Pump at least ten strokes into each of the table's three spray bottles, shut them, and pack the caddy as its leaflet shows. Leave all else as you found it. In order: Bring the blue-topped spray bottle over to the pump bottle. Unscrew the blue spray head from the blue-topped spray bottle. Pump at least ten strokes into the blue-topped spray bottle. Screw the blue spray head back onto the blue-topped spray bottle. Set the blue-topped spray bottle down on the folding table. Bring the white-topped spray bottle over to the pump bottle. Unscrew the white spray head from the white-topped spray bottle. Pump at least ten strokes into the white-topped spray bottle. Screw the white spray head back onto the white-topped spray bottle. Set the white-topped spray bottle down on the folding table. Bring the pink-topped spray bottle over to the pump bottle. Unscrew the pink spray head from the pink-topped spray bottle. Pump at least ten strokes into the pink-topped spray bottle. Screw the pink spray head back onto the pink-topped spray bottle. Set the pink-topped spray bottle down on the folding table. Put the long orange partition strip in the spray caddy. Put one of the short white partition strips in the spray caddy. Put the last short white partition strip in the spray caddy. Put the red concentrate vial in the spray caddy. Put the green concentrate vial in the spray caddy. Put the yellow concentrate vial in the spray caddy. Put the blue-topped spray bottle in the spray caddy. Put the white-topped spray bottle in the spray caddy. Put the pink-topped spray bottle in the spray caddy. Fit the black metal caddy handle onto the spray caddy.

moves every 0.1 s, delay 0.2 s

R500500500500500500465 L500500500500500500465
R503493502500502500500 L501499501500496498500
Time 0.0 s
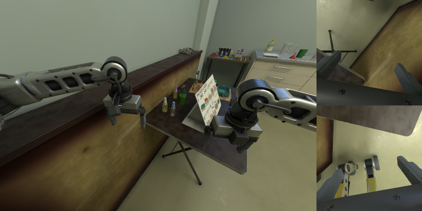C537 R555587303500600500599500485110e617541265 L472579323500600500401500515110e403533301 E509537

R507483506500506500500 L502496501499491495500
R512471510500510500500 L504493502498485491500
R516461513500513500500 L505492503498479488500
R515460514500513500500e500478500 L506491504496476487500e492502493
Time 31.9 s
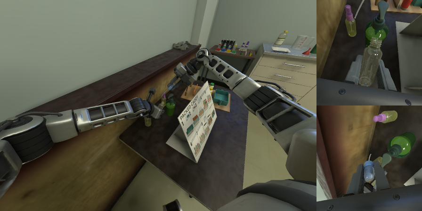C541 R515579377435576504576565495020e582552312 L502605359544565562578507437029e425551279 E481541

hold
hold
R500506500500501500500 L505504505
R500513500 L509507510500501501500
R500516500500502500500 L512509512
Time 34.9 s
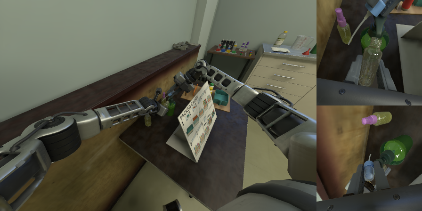C541 R515590377435575506575566494020e583557310 L510610367545565561576508435029e439554282 E481541

R501512500
R502514500
hold
hold
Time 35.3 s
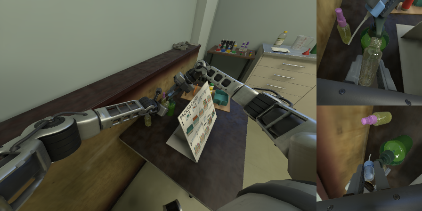C541 R515591377435575506575566494020e583557310 L510610367545565561576508435029e439554282 E481541

hold
hold
R502513500
R502515500
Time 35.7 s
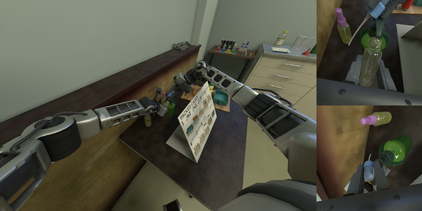C541 R515591377434575506575566494020e583557310 L510610367545565561576508435029e439554282 E481541

R502515500
hold
L500502501
hold
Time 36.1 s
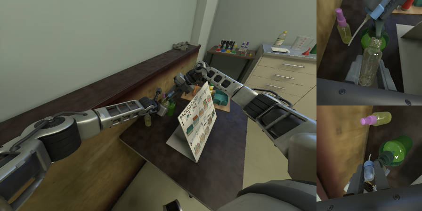C541 R515591377434575506575566494020e583557310 L510610367545565561576508435029e439554282 E481541

hold
hold
hold
hold
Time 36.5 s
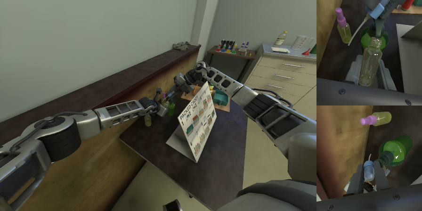C541 R515591377434575506575566494020e583557310 L510610367545565561576508435029e439554282 E481541

hold
hold
hold
hold
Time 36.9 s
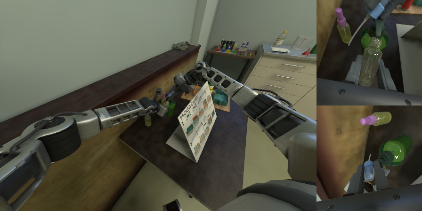C541 R515591377434575506575566494020e583557310 L510610367545565561576508435029e439554282 E481541

R501503500 L501501501
R500492500
R500489500 L501500500
R500493500
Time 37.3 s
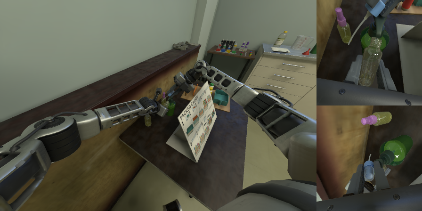C541 R515590377435575506575566494020e583557310 L510610367545565561576508435029e439554282 E481541

R500509500
R501521500
R503527499
R502524499
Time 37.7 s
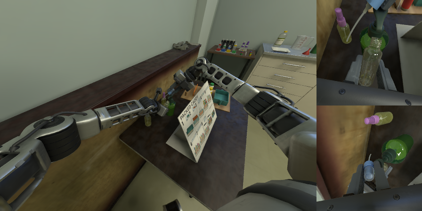C541 R515588377435576506576565494020e583555310 L510610367545565561576508435029e439554282 E481541

R501507499
R500493499
R500488500
R500492500
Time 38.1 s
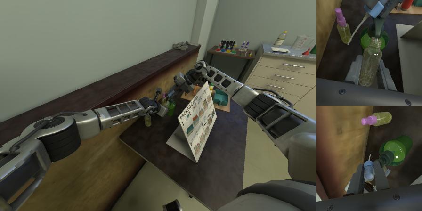C541 R515590377435575506575566494020e583557310 L510610367545565561576508435029e439554282 E481541

R500509499
R501521500
R503527499
R502524499
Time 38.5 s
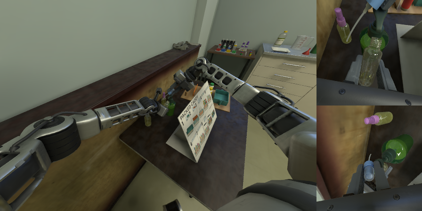C541 R515589377435576506576565494020e583555310 L510610367545565561576508435029e439554282 E481541

R501507499
R500493500
R499487500 L501501501
R499492499
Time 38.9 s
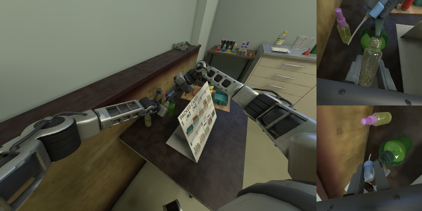C541 R515590377435575506575566494020e583557310 L510610367545565561576508435029e439554282 E481541

R501509499
R502521500
R503527500
R503524500
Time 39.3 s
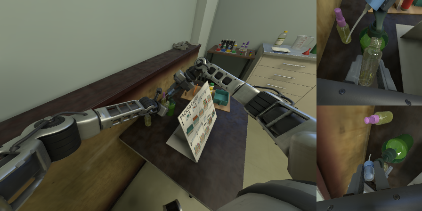C541 R515588377435576506575565494020e583555310 L510610367545565561576508435029e439554282 E481541

R502506500
R501493500
R500488500
R500492500
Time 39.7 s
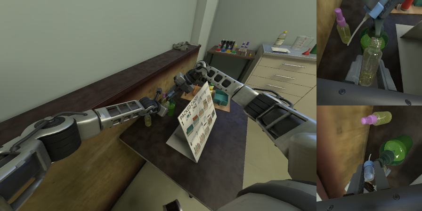C541 R515590377434575506575566494020e583557310 L510610367545565561576508435029e440554282 E481541

R501508500
R502521501
R502527500
R502524500
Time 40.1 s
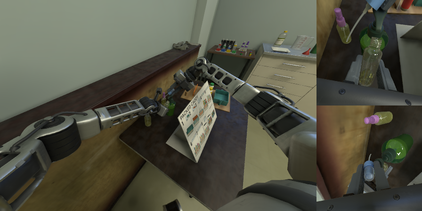C541 R515588377435576506576565494020e583555310 L510610367545565561576508435029e439554282 E481541

R501506500
R500493500
R500487500
R500491500
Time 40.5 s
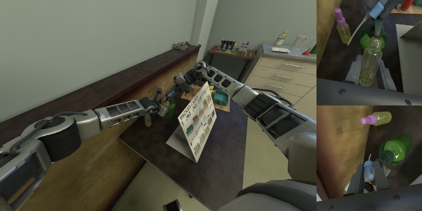C541 R515590377435575506575566494020e583557310 L510610367545565561576508435029e439554282 E481541

R500508500
R501521500
R503527500
R502524500
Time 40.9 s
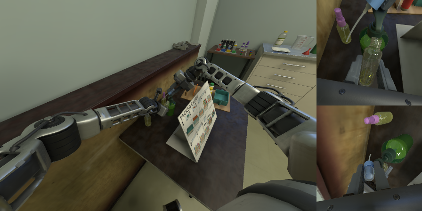C541 R515588377435576506576565494020e583555310 L510610367545565561576508435029e439554282 E481541

R501506500
R500493500
R499487500
R499491500
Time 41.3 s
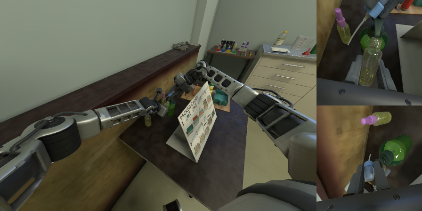C541 R515590377435575506575566494020e583557310 L510610367545565561576508435029e439554282 E481541

R501508500
R502520500
R502524500
R502521500
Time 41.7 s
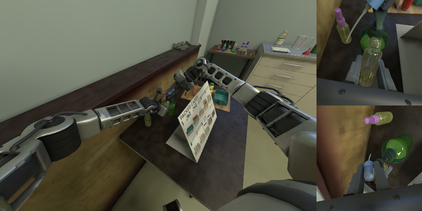C541 R515588377435576506575565494020e583555310 L510610367545565561576508435029e439554282 E481541

R502516500
hold
R502514500
hold
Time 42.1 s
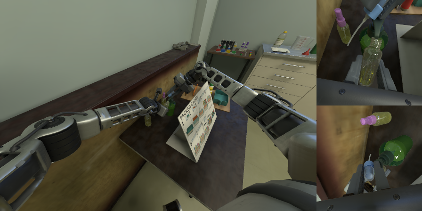C541 R515592377434575506575566494020e583557310 L510610367545565561576508435029e439554282 E481541

hold
hold
hold
hold
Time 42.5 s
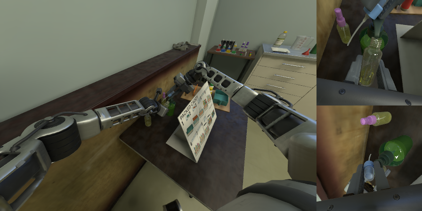C541 R515591377434575506575566494020e583557310 L510610367545565561576508435029e440554282 E481541

hold
hold
hold
hold
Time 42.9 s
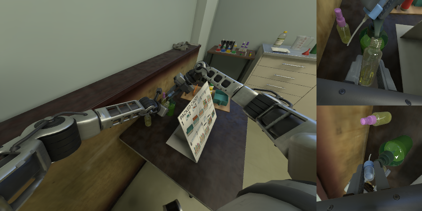C541 R515591377434575506575566494020e583557310 L510610367545565561576508435029e440554282 E481541

hold
hold
hold
hold
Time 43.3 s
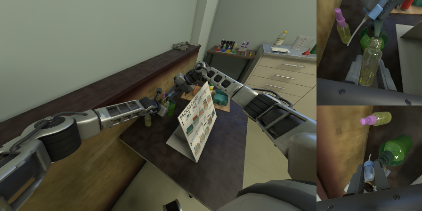C541 R515591377434575506575566494020e583557310 L510610367545565561576508435029e440554282 E481541

R502512500
R501503500 L500501502
R500492500
R500488500
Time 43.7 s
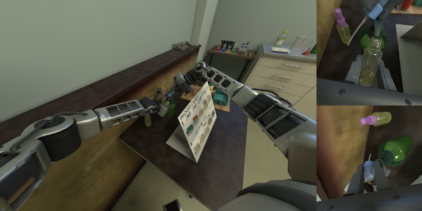C541 R515591377434575506575566494020e583557310 L510610367545565561576508435029e440554282 E481541

R500493500
R501508500
R502521500
R502527499
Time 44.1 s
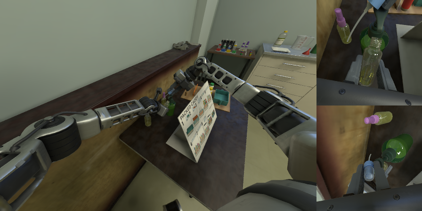C541 R515587377435576506576565494020e583555310 L510610367545565561576508435029e440554282 E481541

R502524500
R501506500
R500492500
R500488500
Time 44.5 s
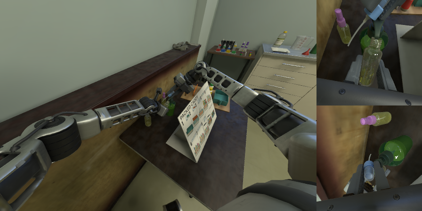C541 R515592377434575506575566494020e583557310 L510610367545565561576508435029e440554282 E481541

R500492500
R500508500
R501521500
R503527499
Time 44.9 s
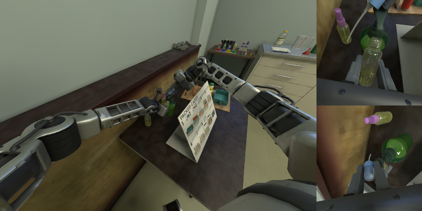C541 R515587377435576506576565494020e583555310 L510610367545565561576508435029e440554282 E481541

R502524500
R501506500
R500492500
R499487500
